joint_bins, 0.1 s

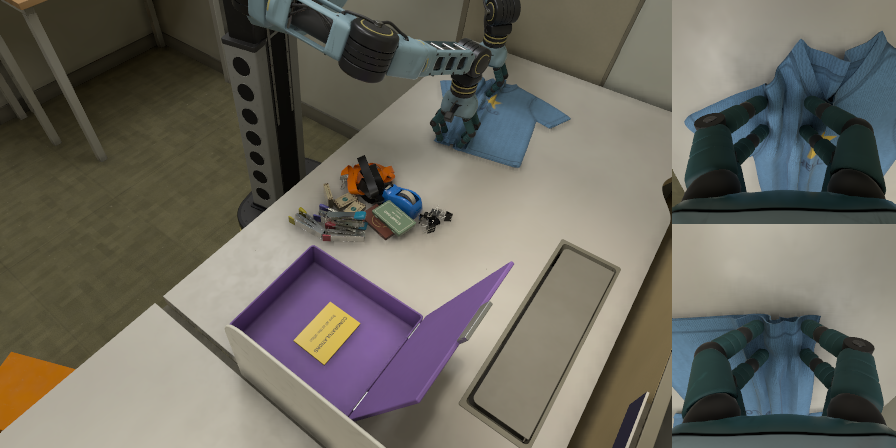R joints 82 15 -107 79 -95 69 68, 478 -29 765, 0 0 -100, -100 3 0, 37, tips 18 -28 130, 19 25 130, -19 26 130, -19 -26 130. L joints 94 41 -124 93 -88 58 48, 484 217 765, 1 -1 -100, 100 -3 1, 37, tips 18 28 131, 19 -25 130, -19 -25 130, -19 26 131. Torso joints 653. Base. Camera 660 -1019 1563, -30 57 -77, 89 46 0

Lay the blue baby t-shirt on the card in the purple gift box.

128 128 128 128 128 128 128 126 128 127 128 128 129 128 128 129 128 128 127 128 128 128 128 128 128 128 128 129 128 129 128 128 127 128 128 126 128 128 129 128 128 128 128 128
